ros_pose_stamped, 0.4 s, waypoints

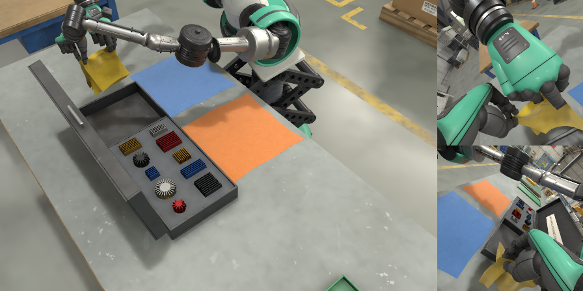R 582 0 186, 0 2 -100, -22 97 2, 0, tips 14 38 124, 24 50 125, 6 53 126, -10 43 56, -22 42 51. L 678 23 187, 0 1 -100, -24 97 1, 0, tips 15 -34 124, 24 -49 125, 5 -48 124, -10 -43 56, -22 -42 51. Base. Camera 700 1183 1003, -25 -60 -76, -91 41 -2
right_pose: {position: {x: 0.5817, y: 0.0004, z: 0.1864}, orientation: {x: 0.111, y: -0.994, z: -0.012, w: 0.000}}
right_gripper: {position: 0.0000}
right_thumb: {thumb_x: 0.0138, thumb_y: 0.0380, thumb_z: 0.1238}
right_index: {index_x: 0.0240, index_y: 0.0504, index_z: 0.1253}
right_middle: {middle_x: 0.0060, middle_y: 0.0534, middle_z: 0.1261}
right_ring: {ring_x: -0.0102, ring_y: 0.0434, ring_z: 0.0558}
right_little: {little_x: -0.0219, little_y: 0.0416, little_z: 0.0507}
left_pose: {position: {x: 0.6777, y: 0.0228, z: 0.1868}, orientation: {x: 0.120, y: -0.993, z: -0.006, w: 0.001}}
left_gripper: {position: 0.0000}
left_thumb: {thumb_x: 0.0150, thumb_y: -0.0344, thumb_z: 0.1245}
left_index: {index_x: 0.0240, index_y: -0.0486, index_z: 0.1252}
left_middle: {middle_x: 0.0054, middle_y: -0.0481, middle_z: 0.1245}
left_ring: {ring_x: -0.0102, ring_y: -0.0432, ring_z: 0.0558}
left_little: {little_x: -0.0221, little_y: -0.0418, little_z: 0.0506}
base: {forward: 0.0000, left: 0.0000, turn_left: 0.000}

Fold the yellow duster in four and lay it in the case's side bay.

right_pose: {position: {x: 0.5850, y: -0.0244, z: 0.1536}, orientation: {x: 0.111, y: -0.994, z: -0.007, w: 0.001}}
right_thumb: {thumb_x: 0.0190, thumb_y: 0.0715, thumb_z: 0.1069}
right_index: {index_x: 0.0190, index_y: 0.0345, index_z: 0.1174}
right_middle: {middle_x: 0.0047, middle_y: 0.0355, middle_z: 0.1156}
right_ring: {ring_x: -0.0101, ring_y: 0.0430, ring_z: 0.0557}
right_little: {little_x: -0.0214, little_y: 0.0413, little_z: 0.0509}
left_pose: {position: {x: 0.6817, y: -0.0015, z: 0.1526}, orientation: {x: 0.120, y: -0.993, z: -0.005, w: 0.000}}
left_thumb: {thumb_x: 0.0194, thumb_y: -0.0703, thumb_z: 0.1074}
left_index: {index_x: 0.0180, index_y: -0.0315, index_z: 0.1173}
left_middle: {middle_x: 0.0044, middle_y: -0.0350, middle_z: 0.1161}
left_ring: {ring_x: -0.0103, ring_y: -0.0432, ring_z: 0.0555}
left_little: {little_x: -0.0215, little_y: -0.0412, little_z: 0.0511}
base: {forward: -0.0002, left: 0.0001, turn_left: 0.000}
